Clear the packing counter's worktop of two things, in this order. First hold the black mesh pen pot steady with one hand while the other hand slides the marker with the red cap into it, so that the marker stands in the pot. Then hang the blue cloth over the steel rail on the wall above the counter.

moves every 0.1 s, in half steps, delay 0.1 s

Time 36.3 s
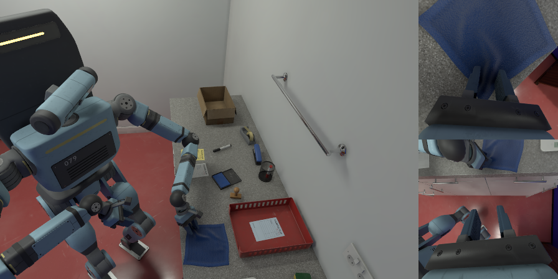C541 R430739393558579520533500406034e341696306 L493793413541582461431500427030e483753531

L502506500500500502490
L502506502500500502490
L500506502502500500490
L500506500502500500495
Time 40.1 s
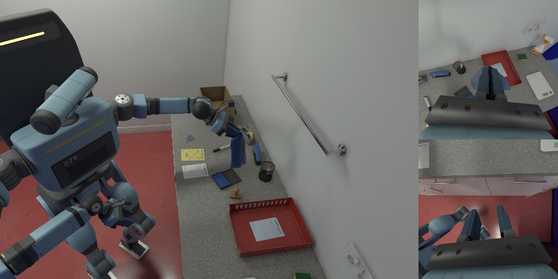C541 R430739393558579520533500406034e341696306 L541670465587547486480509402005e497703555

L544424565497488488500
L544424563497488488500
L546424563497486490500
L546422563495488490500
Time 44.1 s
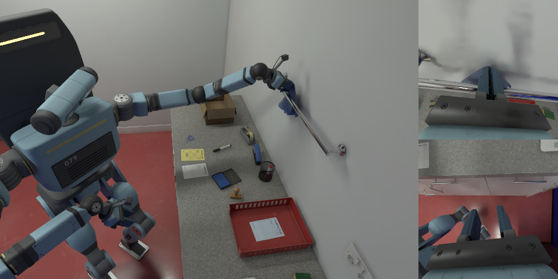C541 R430739393558579520533500406034e341696306 L597653523588545514515500401005e494694564

L431520489
L441536490500498500500
L457548493501500490500
L474554496503500480500
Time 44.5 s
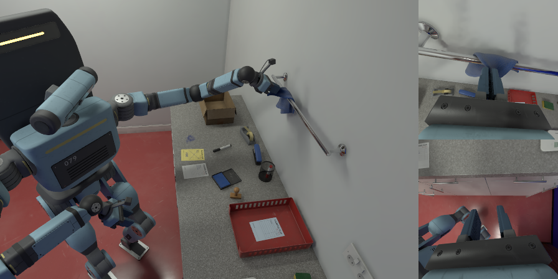C541 R431739393558579520533500406034e341696306 L586660521589543514516500401005e489698575

L492554501504500472500
L506550502506500468500
L510544501506500470500
L510536499504500472500
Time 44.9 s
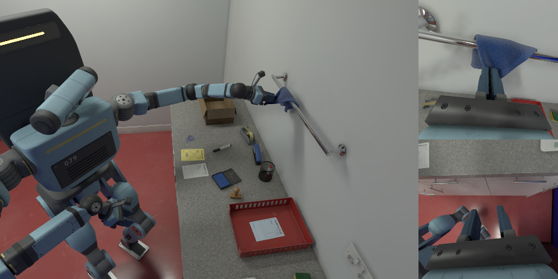C541 R430739393558579520533500406034e341696306 L586672522597521515516500401005e482702585

L506526500503500478500
L504518500501500486500
L502508500
hold
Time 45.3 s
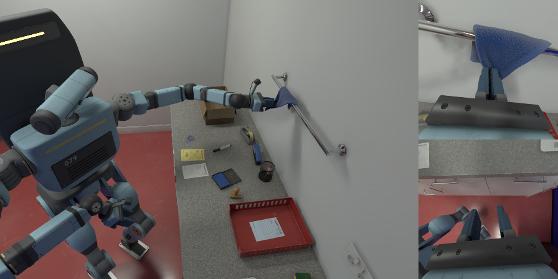C541 R431739393558579520533500406034e341696306 L587676522598509515515500401005e480703587

hold
L500500502
hold
L500500500500500500540
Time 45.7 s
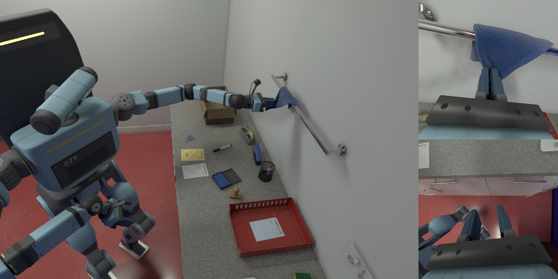C541 R430739393558579520533500406034e341696306 L587676522598509515515500401005e480703587

L500500500500500500540
L500500500500500500540
L500500500500500500531
hold
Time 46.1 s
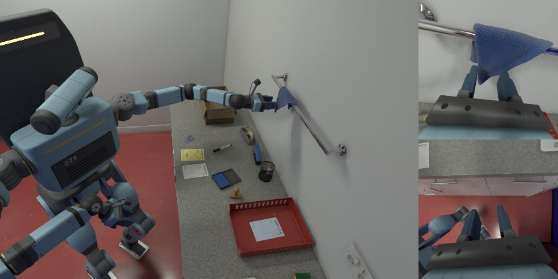C541 R430739393558579520533500406034e341696306 L587676522598509515515500401050e480703587

hold
L492500499
L470502494
L445506492
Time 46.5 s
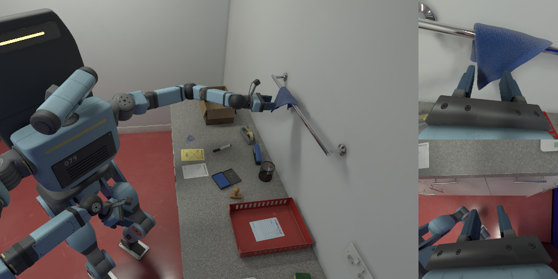C541 R431739393558579520533500406034e341696306 L582676521598509515515500401050e479703589

L423516489500500506500
L413528488499498514500
L417544486495498522500
L425556487494500530500
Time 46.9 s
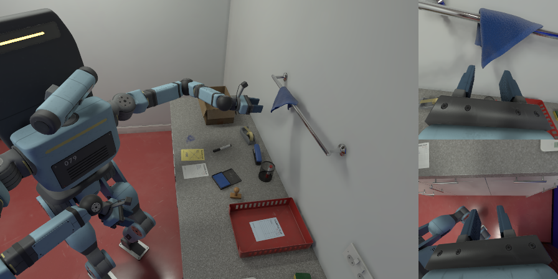C541 R430739393558579520533500406034e341696306 L566682518597518516516500401050e473699595

L433560488494500534500
L439562490496500534500
L443562492496500534500
L445558492494500534500
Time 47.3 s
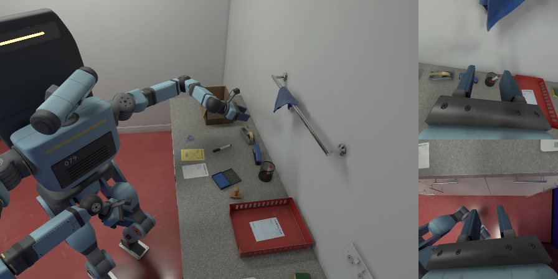C541 R430739393558579520533500406034e341696306 L552696516589543514516500401050e470697599

L449552491494500530500
L457544493496500524500
L470532494497500518500
L482520497499500512500
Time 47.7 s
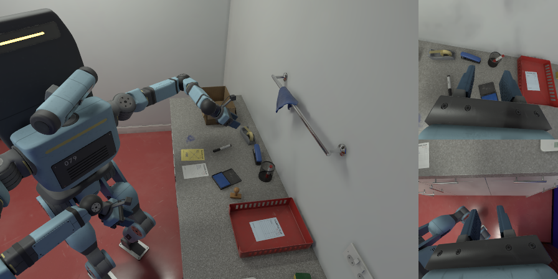C541 R430739393558579520533500406034e341696306 L543705515580559513516500401050e469696600

L492508499
L498502500500500502500
hold
hold
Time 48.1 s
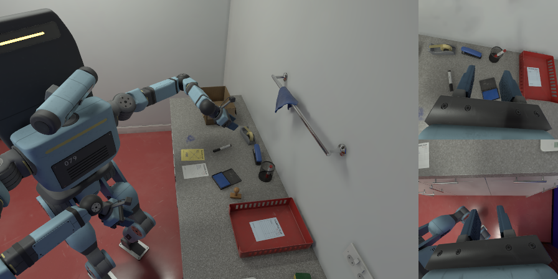C541 R430739393558579520533500406034e341696306 L541706514578561513516500401050e469696600

hold
hold
hold
hold
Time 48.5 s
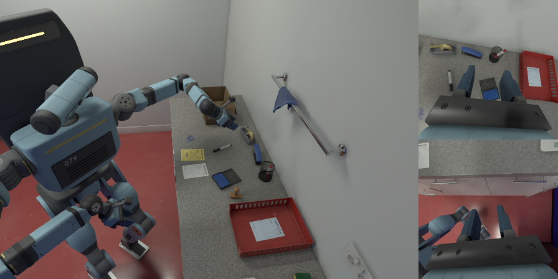C541 R430739393558579520533500406034e341696306 L541706514578561513516500401050e469696600

hold
hold
hold
hold
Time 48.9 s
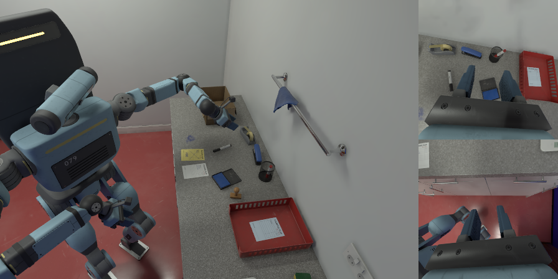C541 R430739393558579520533500406034e341696306 L541706514578561513516500401050e469696600

hold
hold
hold
hold
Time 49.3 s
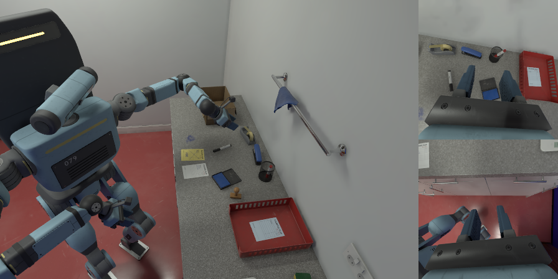C541 R430739393558579520533500406034e341696306 L541706514578561513516500401050e469696600

hold
hold
hold
hold
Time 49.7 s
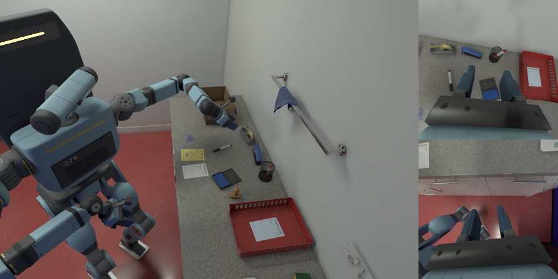C541 R430739393558579520533500406034e341696306 L541706514578561513516500401050e469696600

done
